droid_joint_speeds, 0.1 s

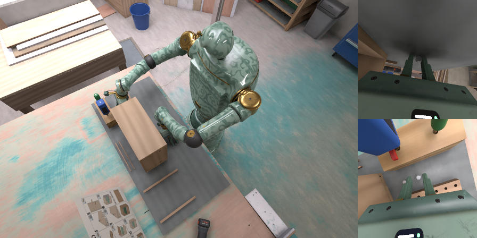R joints 49 33 -36 93 74 -114 76, 584 -272 80, 34 -5 -94, -13 -99 0, 27. L joints 84 2 -114 85 131 -142 55, 403 113 28, 1 71 -71, -100 0 -1, 21. Torso joints 311. Base. Camera 647 444 1183, -28 -35 -89, -83 56 4

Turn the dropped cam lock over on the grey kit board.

[0.00, 0.00, 0.00, 0.00, 0.00, 0.00, 0.00, 0.75, 0.06, -0.01, -0.03, 0.07, 0.07, 0.01, 0.05, 0.81, 0.000, 0.000, 0.000, 0.00]
